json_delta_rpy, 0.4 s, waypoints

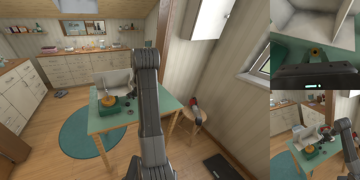R 595 322 22, 37 59 -72, 85 -53 0, 31. Base. Camera -84 30 613, 78 26 -57, 32 -95 0

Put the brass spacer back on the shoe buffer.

{"arm": {"position": {"x": -35.0, "y": 18.8, "z": 115.3}, "rotation": {"roll": 0.0, "pitch": -0.3, "yaw": 5.1}, "grip": 0.00}, "base": {"forward": 0.1, "left": -0.2, "turn_left": 0.0}}
